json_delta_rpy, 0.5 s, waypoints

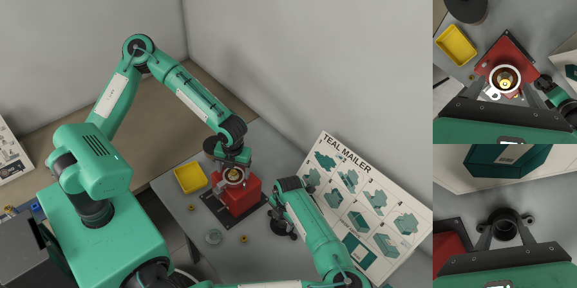R 551 -166 29, 0 0 -100, 0 -100 0, 55. L 486 23 174, 1 0 -100, 57 -82 1, 86. Base. Camera 62 -536 1142, 36 55 -76, 80 -59 -5

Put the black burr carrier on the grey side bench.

{"right": {"position": {"x": 0.4, "y": -0.7, "z": -1.0}, "rotation": {"roll": 0.1, "pitch": 0.0, "yaw": 0.0}, "grip": 0.41}, "left": {"position": {"x": 2.7, "y": 1.4, "z": -26.2}, "rotation": {"roll": 0.0, "pitch": 0.0, "yaw": 0.5}}, "base": {"forward": 0.0, "left": -0.1, "turn_left": 0.0}}
